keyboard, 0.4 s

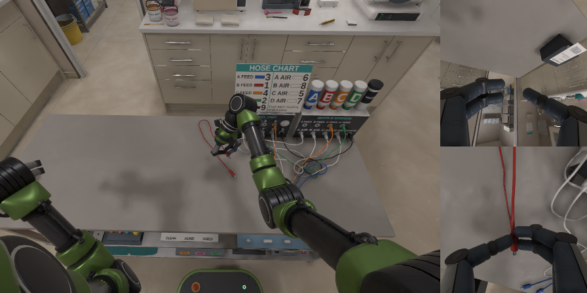R 25 731 487, 3 100 -3, 85 -1 53, 3, tips 0 -9 126, 12 9 130, -12 11 131. L -582 556 305, -33 72 61, -91 -6 -41, 27, tips 0 22 129, 12 -21 131, -12 -22 131. Base. Head 0 54. Camera 1665, 0 81 58, 100 0 0

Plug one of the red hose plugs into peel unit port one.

R> d4 r8 w3 i5 q2 j2 x3
